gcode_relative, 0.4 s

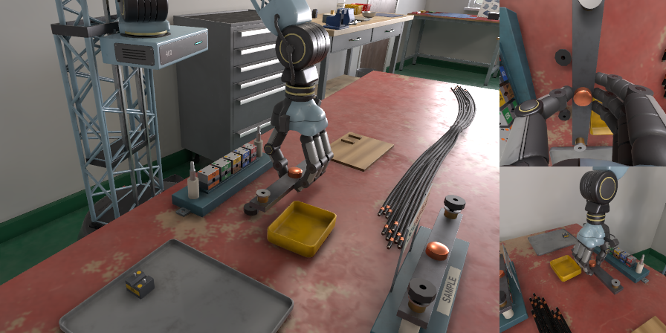R 668 -369 70, 3 -1 -100, 96 -27 3, 32, tips 0 -28 175, 30 27 178, 0 26 178, -30 27 178. Camera 812 -1107 477, -29 84 -47, 94 34 3

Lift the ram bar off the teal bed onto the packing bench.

G91 G1 X-16.2 Y-3.4 Z-3.5 A0.0 B0.0 C-0.5 S16.8
